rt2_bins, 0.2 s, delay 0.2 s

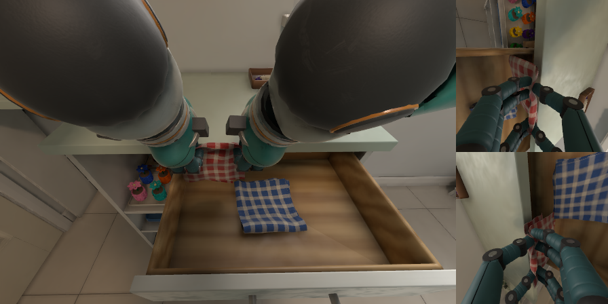R 425 -29 834, 60 13 -79, -80 0 -60, 0, tips 0 -4 142, 12 6 145, -12 8 145. L 422 64 832, 59 -1 -81, 81 0 59, 0, tips 0 8 143, 12 -8 144, -12 -8 144. Base. Head 0 44. Camera 190 0 1045, 72 0 -69, 0 -100 0

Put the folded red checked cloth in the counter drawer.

0 127 129 118 128 128 128 255 128 128 128 128 128 128 128 128 128 127 128 119 128 128 128 255 128 128 128 128 128 128 128 128 128 128 128 128 128 128
